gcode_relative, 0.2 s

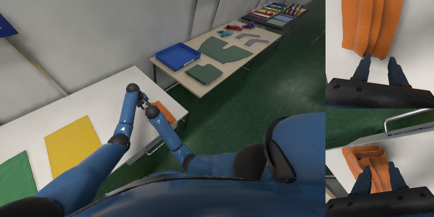R 473 -73 888, 21 -19 -96, -40 88 -26, 40. L 635 6 888, 11 -23 -97, -43 87 -26, 40. Base. Head -12 55. Camera 101 -15 1596, 56 -12 -82, -21 -98 0

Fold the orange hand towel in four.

T1 G91 G1 X0.2 Y0.0 Z-2.3 A-0.4 B0.6 C-0.1 S39.5
T2 G91 G1 X0.2 Y0.0 Z-2.4
